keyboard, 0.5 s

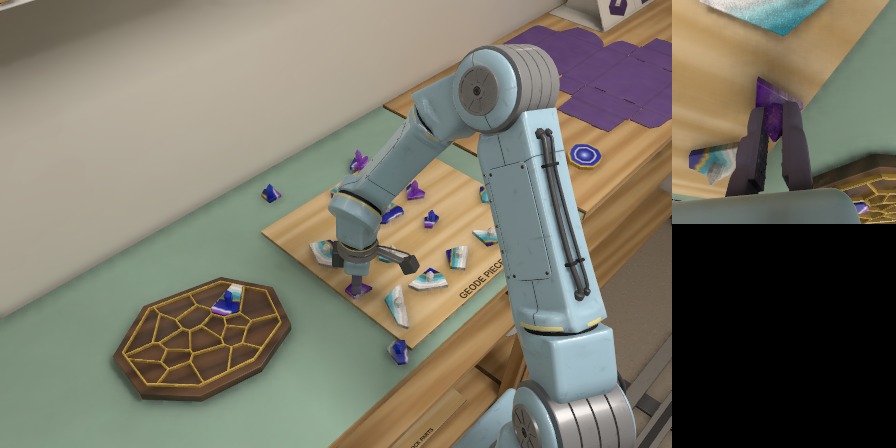R 33 852 753, 0 100 0, -11 0 -99, 12. Base. Camera 884, 0 68 73, 100 0 0

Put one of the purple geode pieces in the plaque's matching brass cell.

> a2 r20 s1 x5
